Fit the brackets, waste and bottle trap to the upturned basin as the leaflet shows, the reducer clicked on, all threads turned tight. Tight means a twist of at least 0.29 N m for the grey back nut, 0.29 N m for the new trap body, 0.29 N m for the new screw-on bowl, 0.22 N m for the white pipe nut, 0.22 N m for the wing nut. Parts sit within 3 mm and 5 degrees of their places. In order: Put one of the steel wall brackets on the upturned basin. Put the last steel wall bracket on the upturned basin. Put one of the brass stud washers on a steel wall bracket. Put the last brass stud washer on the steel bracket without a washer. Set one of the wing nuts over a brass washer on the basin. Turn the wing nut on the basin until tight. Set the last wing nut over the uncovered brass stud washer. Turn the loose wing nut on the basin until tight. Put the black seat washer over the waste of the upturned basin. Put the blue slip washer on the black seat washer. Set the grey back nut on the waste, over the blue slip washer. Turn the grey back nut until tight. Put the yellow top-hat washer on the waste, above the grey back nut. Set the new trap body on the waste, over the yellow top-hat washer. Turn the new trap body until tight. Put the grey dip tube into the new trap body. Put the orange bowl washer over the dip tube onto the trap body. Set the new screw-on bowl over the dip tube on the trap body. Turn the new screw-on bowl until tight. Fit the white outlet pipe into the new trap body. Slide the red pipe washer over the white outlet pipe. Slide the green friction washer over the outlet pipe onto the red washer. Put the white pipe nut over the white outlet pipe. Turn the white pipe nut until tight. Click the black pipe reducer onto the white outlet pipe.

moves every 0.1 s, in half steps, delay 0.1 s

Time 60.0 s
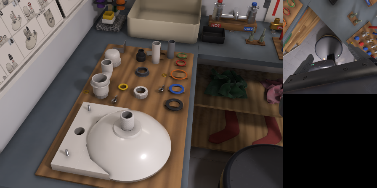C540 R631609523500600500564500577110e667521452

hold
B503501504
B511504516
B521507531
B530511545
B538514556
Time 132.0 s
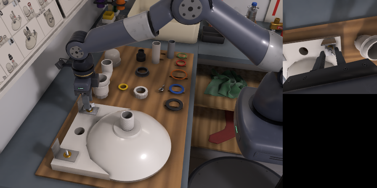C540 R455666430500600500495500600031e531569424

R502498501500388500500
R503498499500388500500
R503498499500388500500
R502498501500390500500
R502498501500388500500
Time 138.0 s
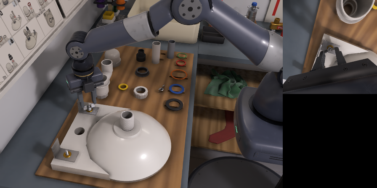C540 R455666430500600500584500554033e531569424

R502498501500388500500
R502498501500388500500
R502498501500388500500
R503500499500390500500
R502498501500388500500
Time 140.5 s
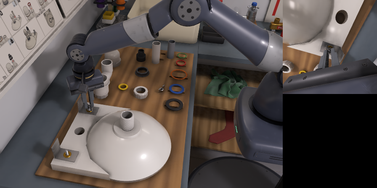C540 R455668430500600500405500470011e530570424

R500498500500612500500
R502498501499610502500
R502498501501612503500
R502498501500612500503
R500498500500612500500
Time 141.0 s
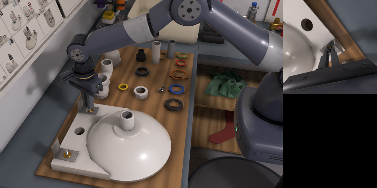C540 R455668430500600500426500567011e531570424

R502498501500612500500
R502498501499612502497
R502498501499612502500
R502498501500610500494
R503498499500610500500
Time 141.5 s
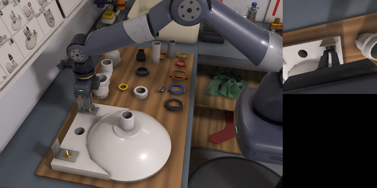C540 R455668430500600500521500598011e530570424

R503500499500610500505
R503500499499612502500
R502498501499612502500
R500498500500610500500
R500498500500612500500
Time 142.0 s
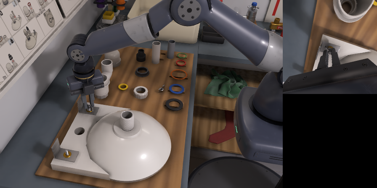C540 R455668430500600500598500520013e530570424

R500498500499612502500
R500498500499612502500
R502498501500612500500
R502498501500610500500
R500498500502612501500
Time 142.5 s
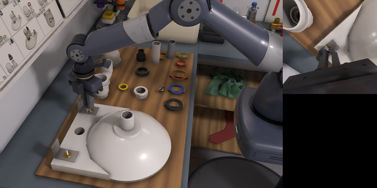C540 R455668430500600500574499433013e530570424

R500498500502604501500
R500498500499566502500
R502498501
hold
hold
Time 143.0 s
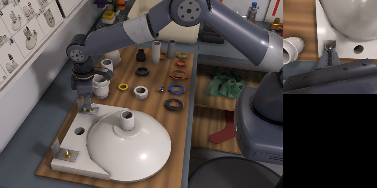C540 R455668430500600499513500401013e530570424

R502490501
R502484501500492500511
R503486499500456500500
R503494499500416500500
R502498501500396500500
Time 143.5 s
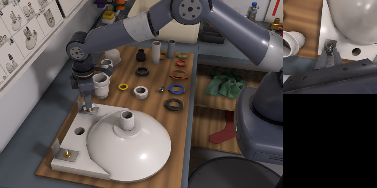C540 R455666430500600500535500406024e531569424

R502498501500392500500
R502498501500392500500
R502498501500392500500
R502498501500392500500
R502498501500392500500
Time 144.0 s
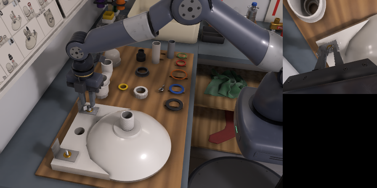C540 R455666430500600500598500480024e531569424

R502498501500394500500
R503498499500394500500
R503500499500392500500
R502498501500392500500
R502498501500390500500
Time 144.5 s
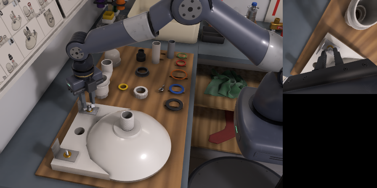C540 R455666430500600500561500579024e531569424

R502498501500392500500
R502498501500392500500
R502500501500400500500
R502510501500438500500
R502520501500478500500
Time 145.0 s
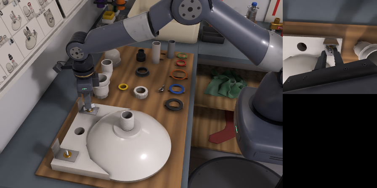C540 R455667430500600500482500598024e531569424

R502524501
R503522499
R503512499
hold
hold
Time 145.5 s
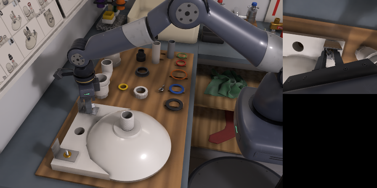C540 R455672430500600500477500597024e529572424

R502498501500500500487
hold
hold
hold
R503498499500522500500
R503498499500562500494
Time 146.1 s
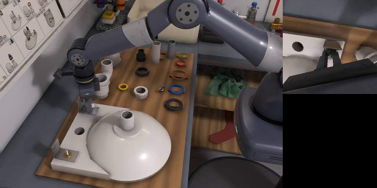C540 R455672430500600500479500598017e529572424

R503498499500590500500
R503498499500598500500
R503498499499598502500
R503498499499600502500
R503498499500600500500
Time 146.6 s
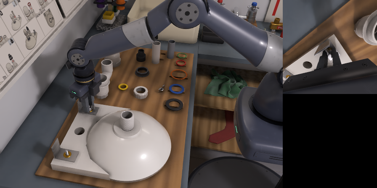C540 R455672430500600500566500575016e530572424

R503498499500600500500
R501498498500600500500
R501498498499598502500
R501498498499598502500
R501498498499600502500
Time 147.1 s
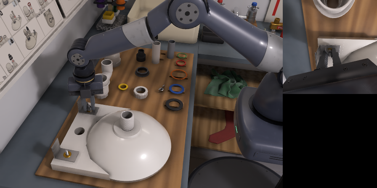C540 R455672430500600500600500493016e529572424

R501498498499592502500
R501498498499578502500
R500498500500562500500
R502498501500544500500
R502498501500526500500
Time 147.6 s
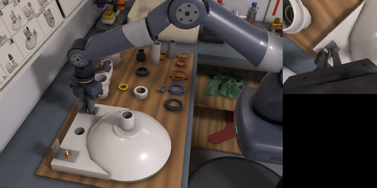C540 R455672430500600500576500435017e529572424

R502498501500512500500
hold
hold
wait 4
R501498503500510500500
R501498503500514500500
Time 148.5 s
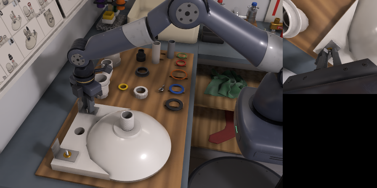C540 R455672430500600500572500430017e529572424

R501498503500512500500
hold
hold
R502498501500500500500
hold
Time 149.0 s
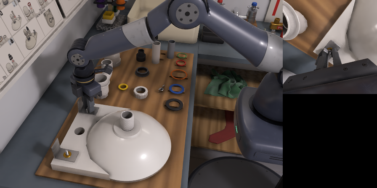C540 R455672430500600500569500428017e529572424

hold
hold
R502498501500500500500
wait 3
R502498501500502500510
R502498501500502500508
hold
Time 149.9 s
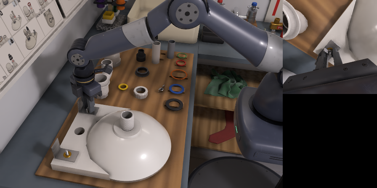C540 R455672430500600500570500429025e529572424

hold
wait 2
R502476501499504502500
R502452501
R505434503500502500500
R510432506500496500500
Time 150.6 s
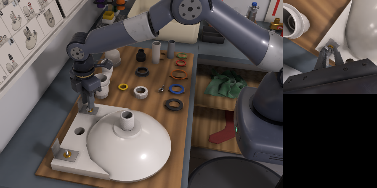C540 R455664430500600500568500427025e532567424

R524438514500474500500
R541452521500450500500
R551466527500434500500
R555478529501428498500
R555486529501426498500
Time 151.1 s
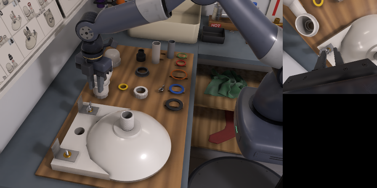C540 R464652435499600500591501459025e539557426

R555492529500426500500
R555496529500426500500
R556498527501426498507
R555500529501428498500
R555502529498428499500
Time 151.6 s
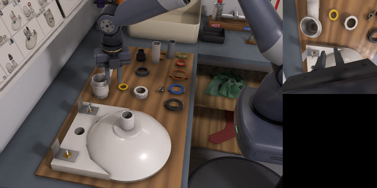C540 R479651443500600500596500527031e548547429

R555504529498426499500
R556506527500424500500
R556508527500426500500
R555508529501426498500
R555510529501428498500
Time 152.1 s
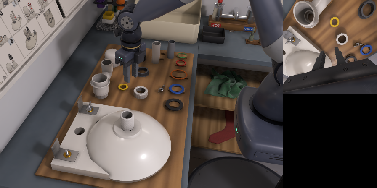C540 R493653451500600499557501582032e556541433

R555512529500426500500
R554516526500426500500
R553516528500426500500
R553518528500428500500
R556522527500426500500
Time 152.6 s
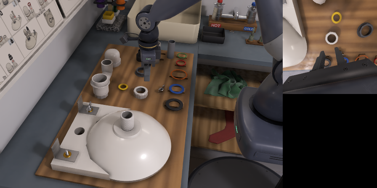C540 R507657459500600499491501600032e562538437

R556526527500426500500
R553532528503428499500
R546540524503446499500
R538544519500466500500
R523544513500482500500
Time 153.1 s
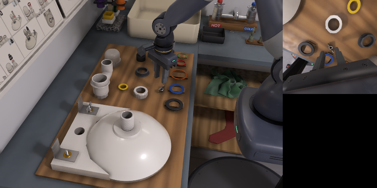C540 R521666466500600500437500577032e564538442

R509536505
R503520499
hold
hold
hold
hold
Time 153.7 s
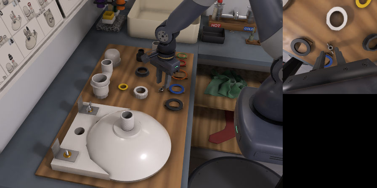C540 R523673467500600500433500574032e561541446

hold
R500500500
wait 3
R498506499500488500500
R496512500500474500500
R497516501500472500500
R497516501500478500500
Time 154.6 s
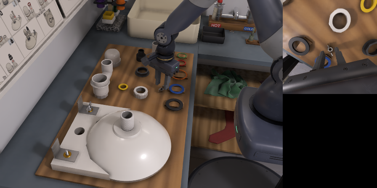C540 R522675467500600500423500564032e559543446

R500522500500488500500
R500526500
R502520501
R502510501
hold
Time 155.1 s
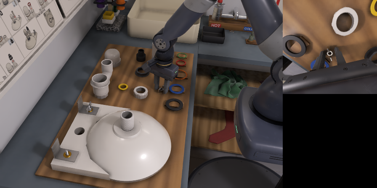C540 R522680467500600500420500560032e556546448

hold
R501498498500500500479
hold
hold
hold
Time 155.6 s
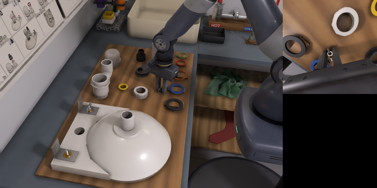C540 R522681467500600500420500560018e556547448

hold
R502498501500500500493
R502498501500500500504
hold
R500500500
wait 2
R495478493500498500500
R488458484500496500500
R471444465500488500500
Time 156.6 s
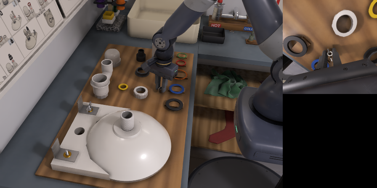C540 R520676466500600500419500558017e558544446

R456440448499480502500
R447446435500476500500
R443454431500472500500
R439460429500470500500
R438464426497472501500
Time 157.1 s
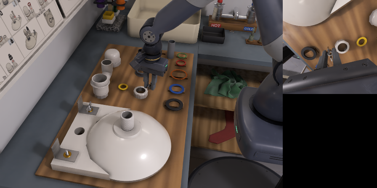C540 R506662448500600501407500538017e559539432

R437468425497472501500
R437470425500470500500
R437472425500470500500
R435474424499470502500
R435478424499470502500
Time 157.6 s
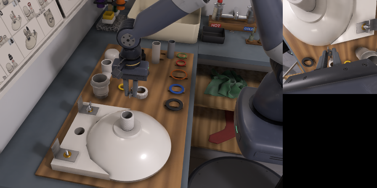C540 R488655427500600500401500511017e554541422

R434480421500470500500
R434482421500470500500
R435486424499470502500
R435490424497470501500
R434492421497468501500
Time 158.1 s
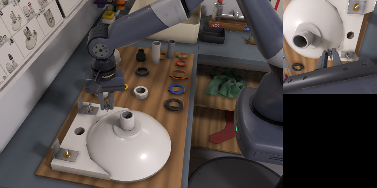C540 R472651408500600500401500485017e546548414

R435496424499470502500
R435500424500470500500
R438510426500472500500
R441520430499474502500
R455528449499484502500
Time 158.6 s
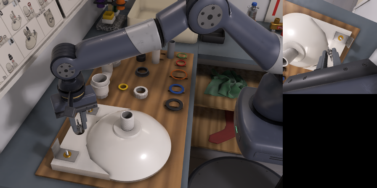C540 R455652386501600500409501458017e535564403

R470536464499492502500
R487538483
R498534496
R501516503
R502504501
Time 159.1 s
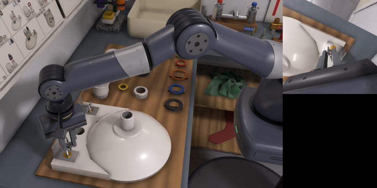C540 R449662379500600500412500453017e529578398

hold
hold
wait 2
R502496504
hold
hold
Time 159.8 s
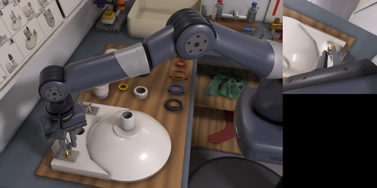C540 R449662380500600500412500453017e528578398

hold
R493500505
R482504508
R483512509
R494518506
R501514503
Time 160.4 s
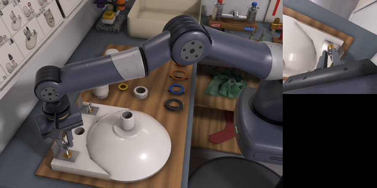C540 R446664381500600500412500453017e526584399

R502512501
R502508501
R502508501
hold
R502500501
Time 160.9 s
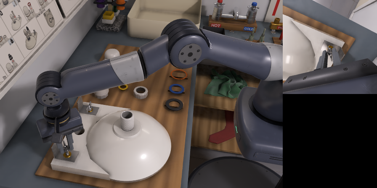C540 R446667381500600500412500453017e526585398

hold
hold
R502508501
R502516501
R502516501
R502510501
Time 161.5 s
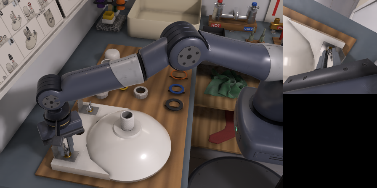C540 R446670381500600500412500453017e525587398

R503504502
hold
R502502501
hold
hold
R502500501500544500500
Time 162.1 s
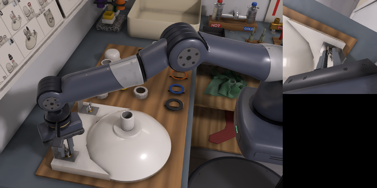C540 R446671381500600500412500453017e525588398

R502498501500588500500
R502498501499604502500
R502498501499606502500
R502498501500606500500
R502498501500606500500
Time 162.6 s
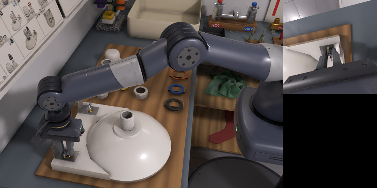C540 R446671381500600500402500522017e525587398

R502498501500608500500
R503498502500608500500
R503498502499606502500
R503498502499606502500
R503498502500606500500
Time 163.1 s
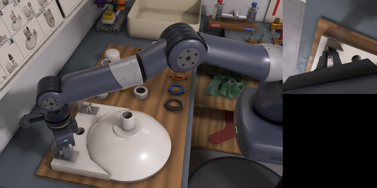C540 R445671381500600500475500597017e525587398

R504498500500606500500
R504498500500606500500
R504498500498606499500
R504498500498608499500
R503498499500604500500
